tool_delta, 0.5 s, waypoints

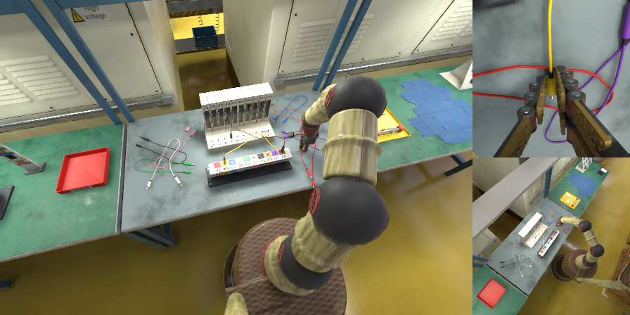R 374 888 594, 19 97 11, -8 -10 99, 12. Base. Camera 925, 0 86 52, 100 0 0

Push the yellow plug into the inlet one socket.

R533528307504535509495 B500500500
